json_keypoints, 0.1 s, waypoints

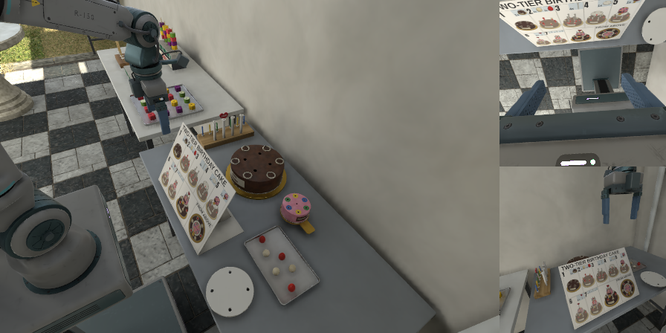R 382 154 470, 0 0 -100, 0 -100 0, 110. Base. Camera 257 -468 882, 41 58 -70, 85 -53 6
{"arm": {"points": [381.6, 154.1, 590.4, 381.8, 219.2, 470.5, 381.8, 89.2, 470.4]}, "base": [0.0, 0.0, 0.000]}

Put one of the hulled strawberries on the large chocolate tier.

{"arm": {"points": [381.9, 154.7, 590.6, 381.9, 219.7, 470.6, 381.9, 89.7, 470.6]}, "base": [48.3, 1.2, 0.055]}
